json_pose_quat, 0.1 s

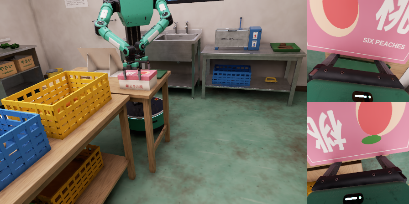R 735 -269 901, 4 -1 -100, 65 76 1, 110. L 580 -138 895, 2 0 -100, -65 -76 -1, 110. Base. Camera 2267 -636 1435, -85 29 -43, 35 93 -7
{"right": {"position": [0.735, -0.269, 0.901], "rotation": [0.020, 0.345, 0.939, 0.000], "gripper": 0.110}, "left": {"position": [0.580, -0.138, 0.895], "rotation": [0.004, -0.939, 0.345, -0.011], "gripper": 0.110}, "base": [0.000, 0.000, 0.000]}

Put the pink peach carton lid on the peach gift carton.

{"right": {"position": [0.732, -0.266, 0.887], "rotation": [0.003, 0.345, 0.939, -0.002]}, "left": {"position": [0.582, -0.140, 0.885], "rotation": [0.000, -0.939, 0.345, -0.003]}}
